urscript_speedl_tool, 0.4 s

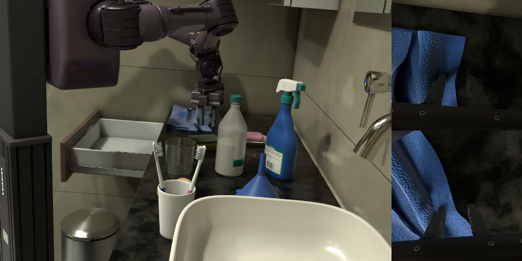R 76 443 1565, 10 99 6, 92 -7 -38, 36. L 87 442 1717, 7 98 19, 100 -7 -4, 35. Base. Camera 604, 2 29 96, 100 -7 0

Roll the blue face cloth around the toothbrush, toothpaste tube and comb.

speedl(in_tool([-0.010, -0.025, 0.000, 0.12, -0.04, 0.01]), a=5) # right
rq_move(171) # right
speedl(in_tool([-0.001, -0.026, 0.003, 0.13, 0.01, 0.03]), a=5) # left
rq_move(173) # left
set_base([0.000, 0.000, 0.000])
